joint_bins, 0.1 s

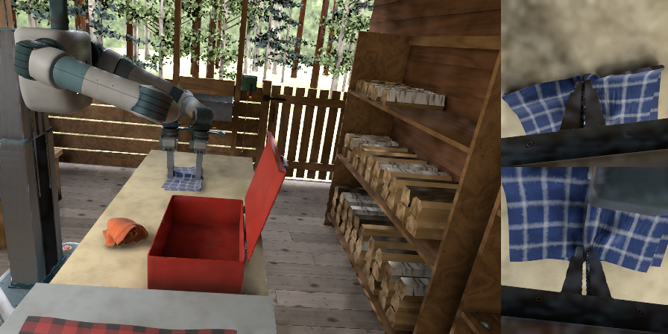R joints 80 20 -106 112 -109 76 -86, 484 -34 815, 2 0 -100, 4 -100 0, 7. L joints 67 9 -82 82 -112 91 74, 600 -35 815, -2 0 -100, 5 -100 0, 3. Torso joints 736. Base. Camera 721 -1489 1386, 6 94 -33, 100 -3 9

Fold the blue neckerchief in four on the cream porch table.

129 128 129 129 129 129 128 4 129 129 129 130 129 130 129 10 128 128 128 128
